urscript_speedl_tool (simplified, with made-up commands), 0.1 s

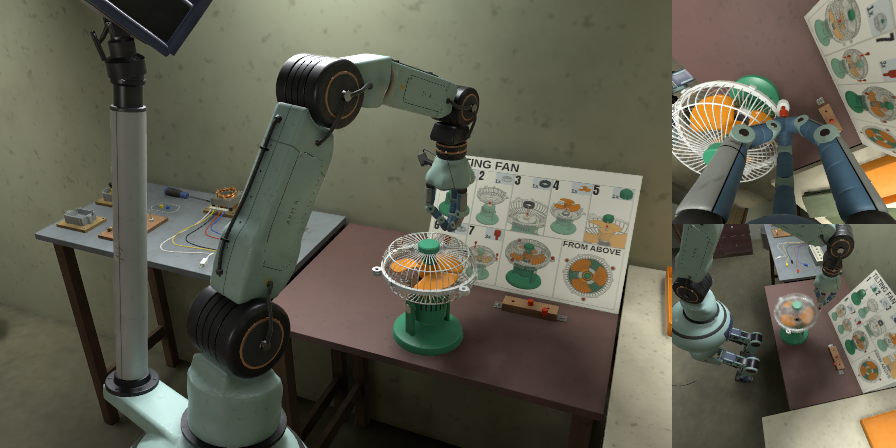R 202 586 1143, -1 100 -1, 100 1 0, 0, tips 0 -4 146, 5 4 146, -5 4 147. Base. Camera 797, -2 45 89, 100 5 0

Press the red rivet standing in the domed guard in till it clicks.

speedl(in_tool([0.000, -0.002, -0.006, 0.00, 0.00, 0.00]), a=5)
rq_move(165)
set_thumb([0.000, 0.000, 0.000])
set_index([0.000, 0.000, 0.000])
set_middle([0.000, 0.000, 0.000])
set_base([0.000, 0.000, 0.00])
